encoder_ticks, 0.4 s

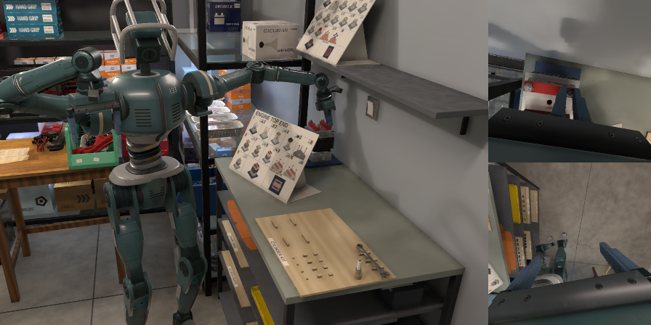R joints 136 63 -101 108 -60 111 -131, 359 -299 417, 0 0 -100, 0 -100 0, 110. L joints 62 107 -78 55 102 -67 16, 182 828 201, 12 24 -96, 92 -38 2, 12. Torso joints 483. Base. Camera 1558 -638 842, -75 53 -40, 58 82 1
3590,2761,894,3277,1362,3311,556,110,2753,3264,1161,2671,3208,1283,2233,12,483,0,0,2048

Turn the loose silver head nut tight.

3591,2761,894,3278,1362,3311,557,110,2838,3240,1117,2559,3314,1236,1690,9,483,0,0,2048
